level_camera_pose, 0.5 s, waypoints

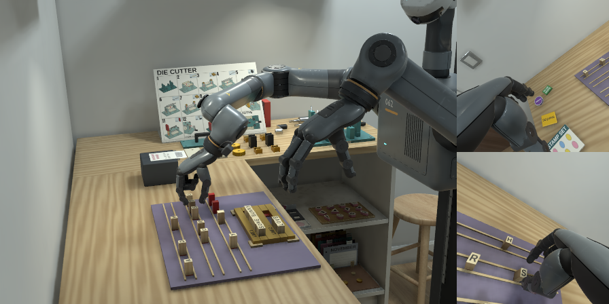R -111 563 1354, 0 100 -1, -100 0 8, 13, tips 16 26 124, 25 67 125, 6 43 75, -13 40 67. L 141 339 900, 0 100 0, 97 0 26, 96, tips 17 13 122, 29 -106 123, 6 -107 125, -18 -107 121. Camera 1449, -1 31 95, 100 4 0
R472641589500600499400500508013t500500500i500500500m500500500r500500500 L535585475500600500597500526096t500500500i500500500m500500500r500500500

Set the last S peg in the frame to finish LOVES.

R473645588500600499400500508003t500507500i499492500
